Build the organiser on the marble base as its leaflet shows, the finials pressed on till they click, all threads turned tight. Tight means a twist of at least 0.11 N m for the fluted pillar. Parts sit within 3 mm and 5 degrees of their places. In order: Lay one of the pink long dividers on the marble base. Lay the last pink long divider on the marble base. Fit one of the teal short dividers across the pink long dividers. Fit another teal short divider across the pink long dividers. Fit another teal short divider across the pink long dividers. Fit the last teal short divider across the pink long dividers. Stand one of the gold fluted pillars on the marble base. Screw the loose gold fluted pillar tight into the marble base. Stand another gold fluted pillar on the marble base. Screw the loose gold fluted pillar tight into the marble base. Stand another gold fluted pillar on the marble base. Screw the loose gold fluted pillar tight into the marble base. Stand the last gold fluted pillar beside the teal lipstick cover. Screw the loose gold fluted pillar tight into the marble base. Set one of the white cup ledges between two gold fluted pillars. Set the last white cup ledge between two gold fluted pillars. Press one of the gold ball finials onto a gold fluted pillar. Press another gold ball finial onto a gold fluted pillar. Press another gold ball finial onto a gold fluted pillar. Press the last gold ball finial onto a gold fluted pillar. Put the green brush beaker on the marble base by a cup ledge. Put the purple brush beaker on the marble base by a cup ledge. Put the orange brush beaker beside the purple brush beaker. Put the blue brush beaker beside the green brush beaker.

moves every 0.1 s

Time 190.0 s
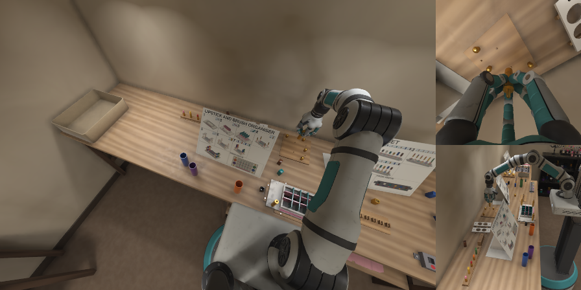C556 R625682394500600500528500596013t500486647i514496646m509512647r491513646l486495646e588570312

R479479466500457500500
R478485464500457500500r516475479
R477491462499457501500
R477495461499457501500
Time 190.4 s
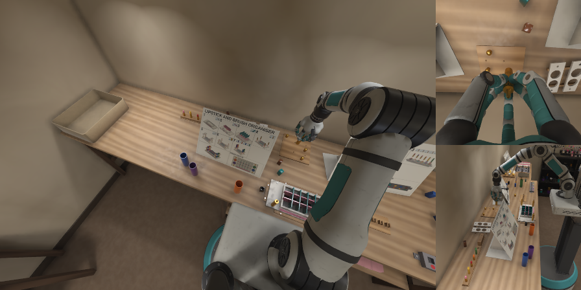C556 R616675379500600500465499594013t500486647i514496645m509512647r491513646l486496646e582554302

R476498461500457500500
R476499461500456500500
R476499461499456500500
R476499461499457500500
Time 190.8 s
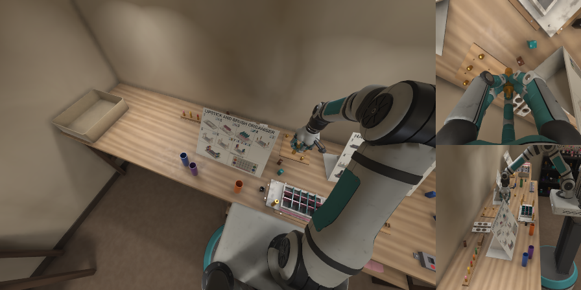C556 R606675363500600500415500553013t500486647i514496645m509512647r491513646l486496646e576545292

R476499461500457500500
R477499461500457501500
R477501461500457501500
R477505462500457500500
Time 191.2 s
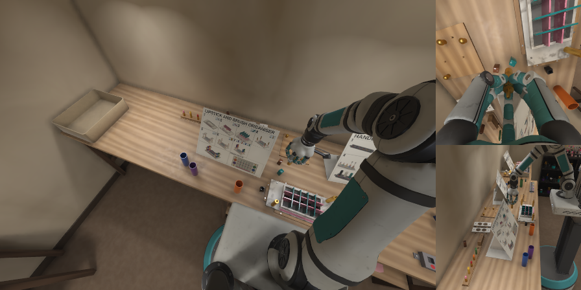C556 R595675346500600500400500491013t500486647i514496645m509512647r491513646l486496646e571538281

R478511464500457500500i475509482m481476479r515474479
R480519467499457500500
R484526473500459500500
R489530481500463501500
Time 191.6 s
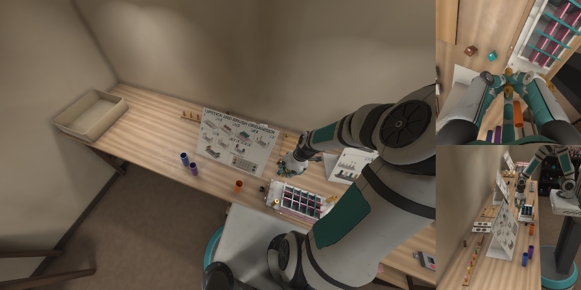C556 R587683333500600500425500433013t500486647i514496645m509512647r491513646l486495646e568536279

R494527489500472501500
R498520495500485500500
R500512498500494500500
hold
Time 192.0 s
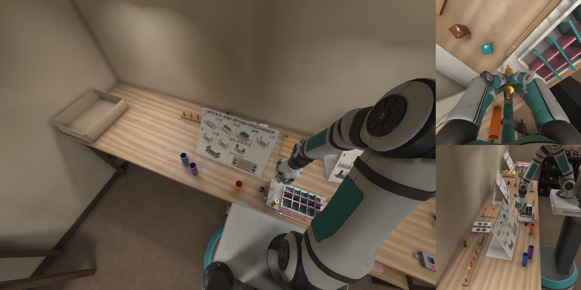C556 R585693330499600500446499416013t500486647i514496645m509512647r491513646l486495646e570540286

hold
Rl528511479
hold
hold
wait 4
